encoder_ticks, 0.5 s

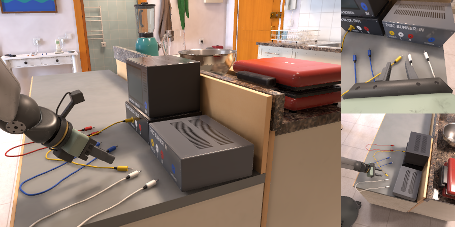R joints 52 25 8 126 -125 28 -36, 379 -444 62, 24 -71 -66, -95 -32 0, 38. Torso joints 422. Base. Camera -258 -346 370, 87 -38 -31, -41 -91 -2
2640,2330,2142,3477,628,2362,1641,38,422,0,0,2048

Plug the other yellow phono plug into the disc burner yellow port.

2551,2374,2128,3369,1007,2494,1472,38,421,0,0,2048
